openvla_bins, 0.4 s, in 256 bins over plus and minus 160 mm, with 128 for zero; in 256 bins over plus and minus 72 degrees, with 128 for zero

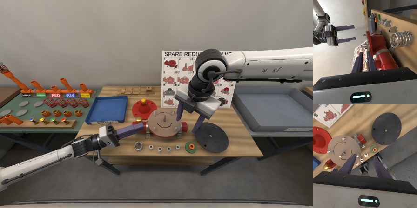R 127 82 441, 0 67 74, 70 53 -48, 67. L -73 110 500, 93 -28 26, -1 67 74, 15. Base. Head 0 48. Camera 564, 0 -67 -74

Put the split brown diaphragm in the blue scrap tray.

75 101 158 128 128 128 134 128 128 128 128 128 128 30 128 128 128 128 128
